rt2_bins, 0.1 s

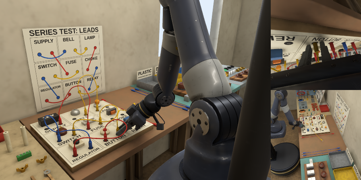R 417 19 43, 54 46 -71, -65 76 1, 24. Base. Camera -123 463 467, 67 -65 -34, -70 -72 0

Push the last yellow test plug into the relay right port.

0 126 126 132 128 128 128 200 128 128 128
